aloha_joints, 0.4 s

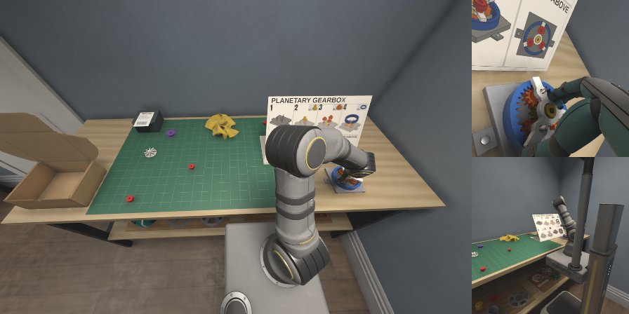R joints -28 32 -84 128 70 22 -45, 330 -313 48, -2 -2 -100, 50 -87 1, 68, tips 12 1 104, 20 80 105, 5 81 105. Torso joints 451. Base. Camera 14 155 616, 61 -2 -79, -4 -100 0
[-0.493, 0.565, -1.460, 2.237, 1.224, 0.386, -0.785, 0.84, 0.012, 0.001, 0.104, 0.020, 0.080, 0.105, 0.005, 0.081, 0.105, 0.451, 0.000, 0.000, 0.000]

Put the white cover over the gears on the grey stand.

[-0.491, 0.561, -1.456, 2.239, 1.228, 0.381, -0.790, 0.97, 0.012, -0.007, 0.104, 0.020, 0.087, 0.105, 0.005, 0.087, 0.105, 0.451, 0.000, 0.000, 0.000]
